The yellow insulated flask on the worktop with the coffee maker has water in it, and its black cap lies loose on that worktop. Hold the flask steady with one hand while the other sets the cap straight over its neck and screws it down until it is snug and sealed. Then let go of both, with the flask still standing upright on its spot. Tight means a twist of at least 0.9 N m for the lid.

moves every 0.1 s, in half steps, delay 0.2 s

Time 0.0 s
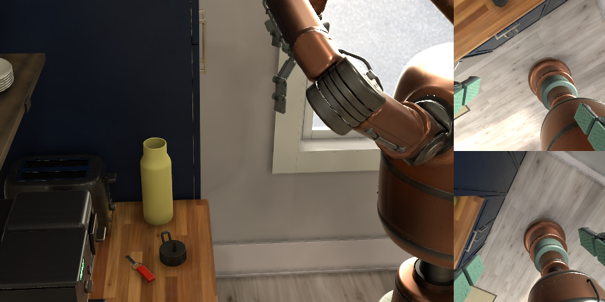C532 R552663661500600500568500574138e631612692 L547665571500600500568500574138e555620487

hold
R500504500e498510504 L502504500
R500514500e492532508 L502514500e492520502
R500530500e487556515 L500528500e486540503
R500546502e485574517 L500546502e482558503
R500560502e485584519 L498560502e480570503
R500566502e485586517 L500566502e480574503
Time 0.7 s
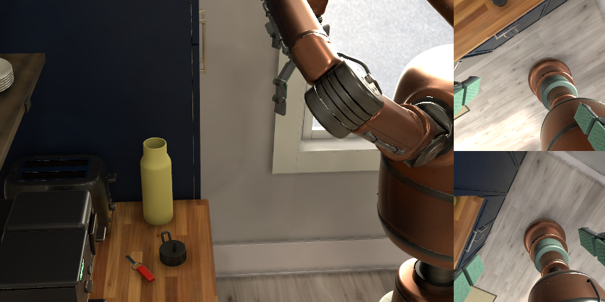C532 R552665661500600500568500574138e630616694 L548667571500600500568500574138e554622487

R502562500e487580515 L500560500e484570503
R500556500e489572511 L500554500e486566503
R500552500e490568509 L500552500e488562503
R502552500e490566509 L502552500e488564505
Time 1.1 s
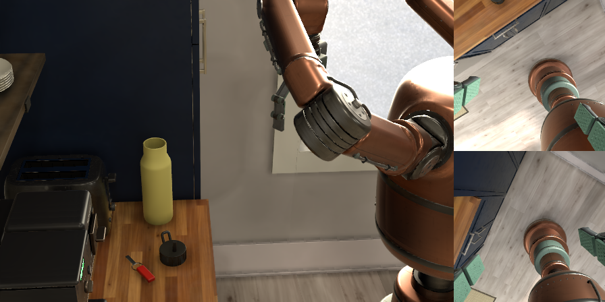C532 R551677661500600500568500574138e628633697 L547678571500600500568500574138e550637487

R502556500e491570511 L502556500e486566505
R500554500e491568511 L502554500e486566505
R500552500e488566509 L500550500e486564505
R500550500e488564509 L500550500e484564507
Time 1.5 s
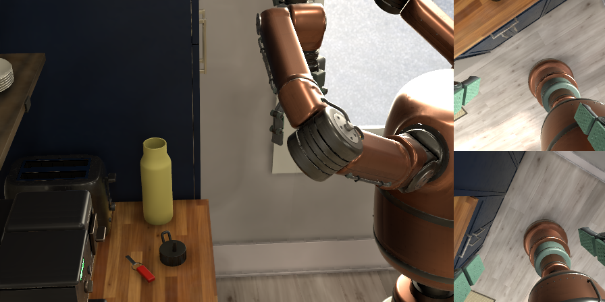C532 R551686661500600500568500574138e626645699 L547687571500600500568500574138e548648488

R502550500e489564511 L500548500e484564507
R502548500e489566511 L502548500e484564507
R502540500e488562507 L502540500e488560507
R502526500e488550505 L504528498e492546506
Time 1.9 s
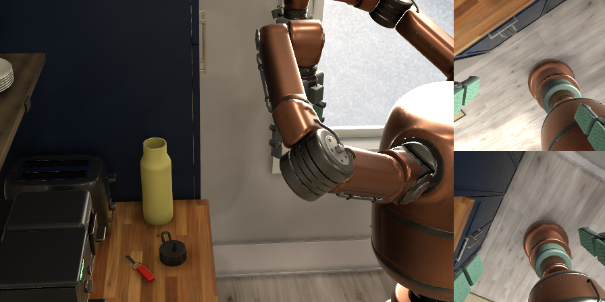C532 R551694661500600500568500574138e624656701 L547696571500600500568500574138e545659489

R502510498e494528502
Re496510500
hold
hold
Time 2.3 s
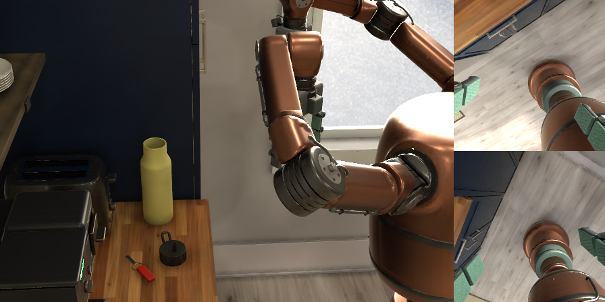C532 R551699661500600500568500574138e623662701 L547700571500600500568500574138e544665490

hold
hold
hold
L500500500500498500500
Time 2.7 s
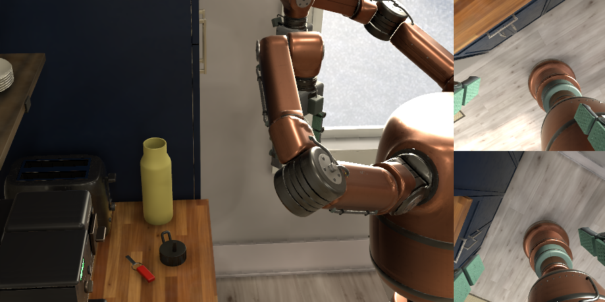C532 R552698661500600500568500574138e623662701 L547700571500600500568500574138e544665489

L496500502502494500500
L488502507502486498500
L481504509504476498500
L473506512506466496500
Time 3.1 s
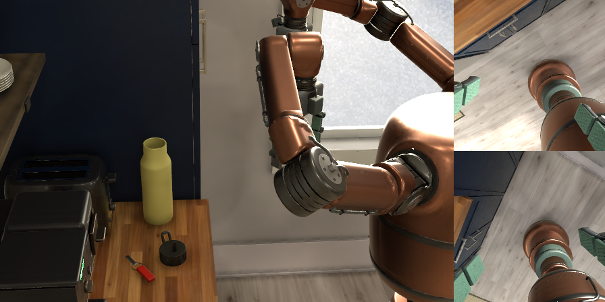C532 R552698661500600500568500574138e623662701 L547700571500600500567500574138e544665489

L465510514508456496500e492516498
L455514517508446494500
L447518517508438492500
L441520519507430490500e486520501
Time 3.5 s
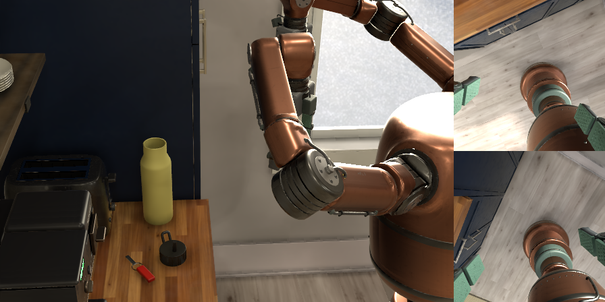C532 R552698661500600500568500574138e623662701 L543701573502600503553496585138e543667489

L433526520507424488500e484522501
L425530520505416488500
L421536521503412486500
L417542521501406484500
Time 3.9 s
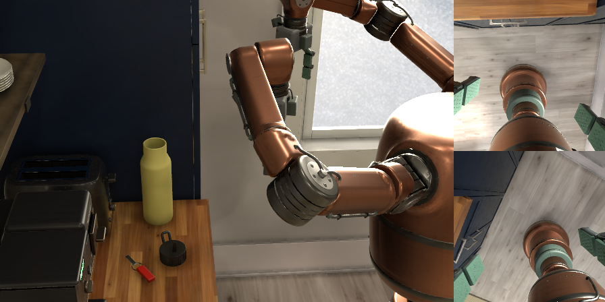C532 R552698661500600500568500574138e623662701 L533705576506599509517490598138e541670489

L413550519501404484500e481522509
L411556517499400484500e486512509
L411560513495398484500e486510509
L413564511493398484500e481514515
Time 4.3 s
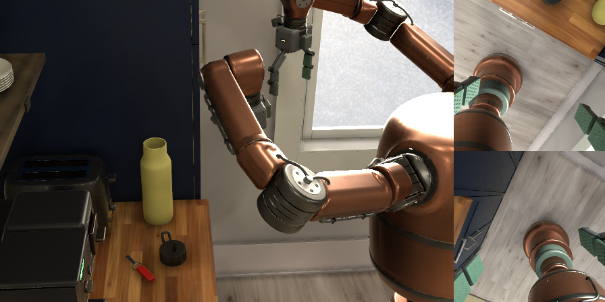C532 R551699661500600500568500574138e623662701 L518713579510598515457491590138e536676491

L412570509491398486500e479514517
L414574505489400487500e479512519
L418574499487402489500e479508521
L422574495485406491500e479508521
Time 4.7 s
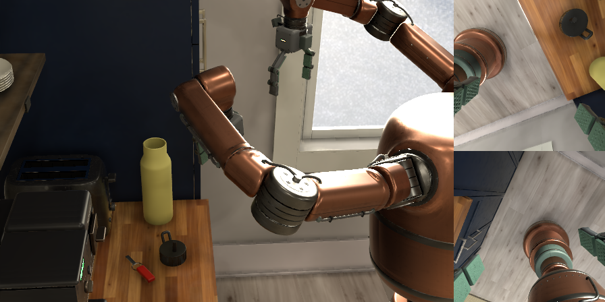C532 R551699661500600500568500574138e623662701 L503724581510598516413501550138e532679494

L425572492486410495500e481506521
L429570488484414497500e481504523
L433566486484418499500e483500523
L439558482486424501500e485500521
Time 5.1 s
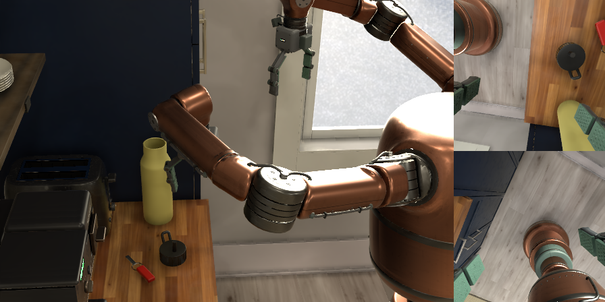C532 R552698661500600500568500574138e623662701 L489736580508599513400508497138e528680498

L447552479486432501500e487500519
L453546477488438503500e491494517
L459540478488446505500
L465532480490454505500
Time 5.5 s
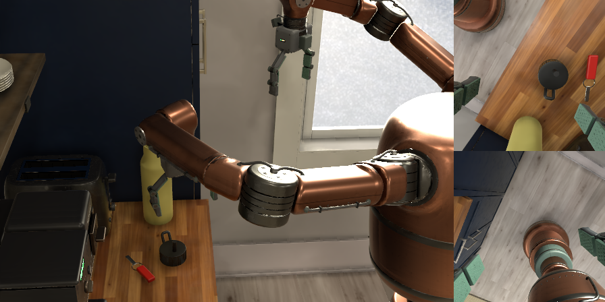C532 R552699661500600500568500574138e623662701 L480745578505600507409508459138e526680501

L471526484490464505500
L477518485492472504500e495496510
L485514489494482504500e498492506
L492506494498490502500
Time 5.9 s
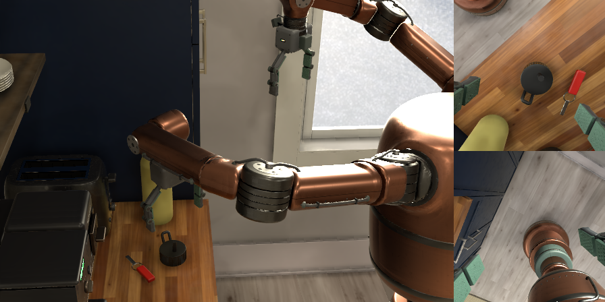C532 R552699661500600500568500574138e623662701 L473752574502600502426502432138e524680504

L498502498500496502500
hold
hold
L502498500500500500500
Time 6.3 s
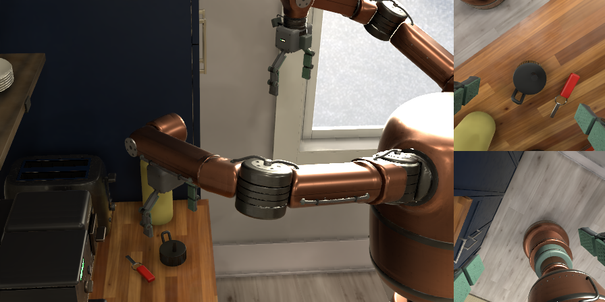C532 R552699661500600500568500574138e623662701 L471754573500600500431500428138e524679504

hold
R502500500500500500467 L502498500500500500461
R496502494502498502500
R487508489504496506500e497488490
R471516476511492511500e495480480
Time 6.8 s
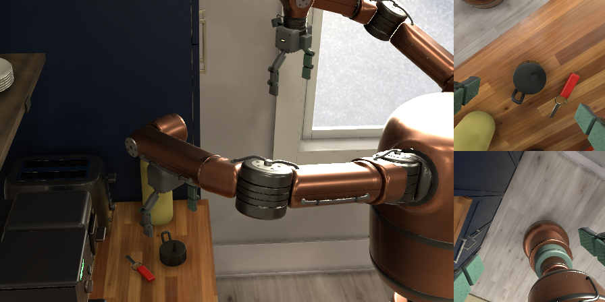C532 R552699661500600500568500574137e623662701 L471753573500600500431500428138e524679504

R456524463515488517500e488476471
R435534446522482527500
R418544431524478533500
R405550421526476539500
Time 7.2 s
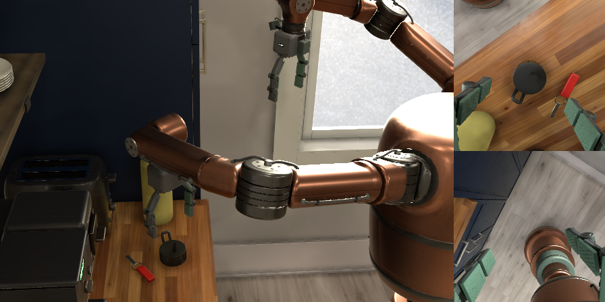C532 R546701657493600506564500577105e621659697 L471753573500600500431500428104e524679504

R399552416527474543500
R397552414527472545500
R397554414525472547500
R397554414523472549500
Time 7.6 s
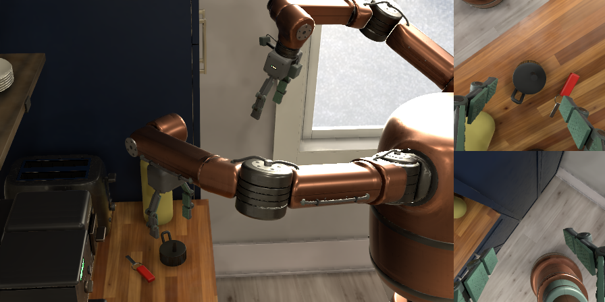C532 R533709646474595517555500584105e615658690 L471753573500600500431500428099e524679504

R397554414521472549500
R397554414519472549500
R397554416517472549500
R397558424515472551500
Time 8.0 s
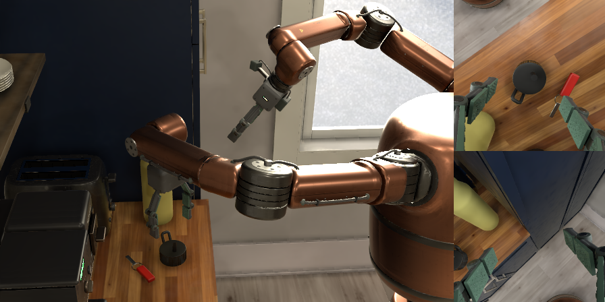C532 R513719630445580524539499592105e606661678 L471753573500600500431500428099e524679504

R398564436513472549500
R399570454511474547500
R402574472507476546500
R415572487506478540500
